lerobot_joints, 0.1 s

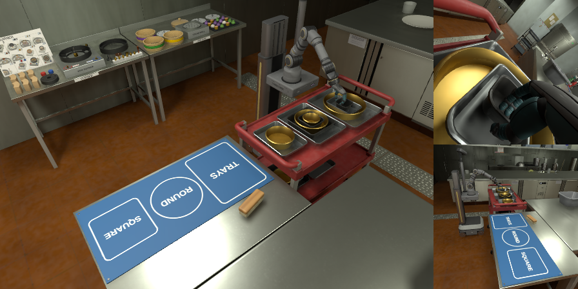R joints 10 20 -11 97 32 29 -40, 566 -124 904, 5 0 -100, 100 -3 5, 24, tips 12 21 104, 18 57 105, 3 58 105. Torso joints 436. Base. Camera 1455 -1643 1990, -63 42 -66, 58 81 -5
{"j1.pos": 9.7, "j2.pos": 19.6, "j3.pos": -11.0, "j4.pos": 96.8, "j5.pos": 31.7, "j6.pos": 28.5, "j7.pos": -40.5, "grip.pos": 29, "thumb_x.pos": 12.5, "thumb_y.pos": 21.4, "thumb_z.pos": 104.1, "index_x.pos": 17.7, "index_y.pos": 57.5, "index_z.pos": 105.2, "middle_x.pos": 3.5, "middle_y.pos": 57.9, "middle_z.pos": 105.5, "t1.pos": 435.6, "forward.pos": 0.0, "left.pos": 0.0, "turn_left.pos": 0.0}

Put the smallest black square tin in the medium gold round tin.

{"j1.pos": 10.2, "j2.pos": 20.5, "j3.pos": -10.4, "j4.pos": 96.9, "j5.pos": 32.5, "j6.pos": 27.5, "j7.pos": -41.3, "grip.pos": 29, "thumb_x.pos": 12.6, "thumb_y.pos": 21.2, "thumb_z.pos": 104.1, "index_x.pos": 17.7, "index_y.pos": 57.2, "index_z.pos": 105.3, "middle_x.pos": 3.5, "middle_y.pos": 58.1, "middle_z.pos": 105.5, "t1.pos": 435.6, "forward.pos": 0.0, "left.pos": 0.0, "turn_left.pos": 0.0}
